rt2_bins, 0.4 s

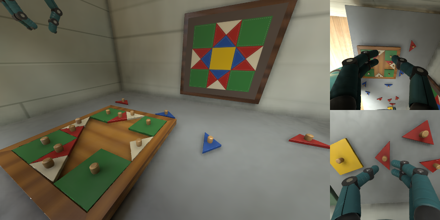R 553 -355 58, -1 -1 -100, 5 100 -1, 27, tips 0 -23 145, 12 22 146, -12 22 146. L 375 529 303, 0 1 -100, 100 2 0, 29, tips 0 24 146, 12 -22 147, -12 -22 147. Base. Camera 184 41 209, 82 40 -41, 44 -90 0

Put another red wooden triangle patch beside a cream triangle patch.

0 120 126 106 128 128 128 226 128 131 128 128 125 128 128 125 128 128 128 128 128 128 128 196 128 128 128 128 128 128 128 128 128 128 128 128
